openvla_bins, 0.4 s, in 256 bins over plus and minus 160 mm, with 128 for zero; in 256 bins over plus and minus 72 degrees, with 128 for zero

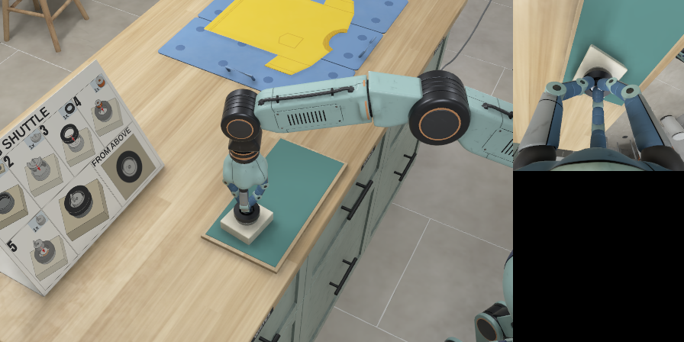R -20 66 1360, 3 67 74, 81 41 -41, 4, tips 0 -16 146, 6 3 146, -7 3 146. Base. Camera 1126, 0 -68 -74

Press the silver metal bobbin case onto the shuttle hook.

127 136 135 128 128 128 0 128 128 128 137 130 132 119 129 133 128 128 128
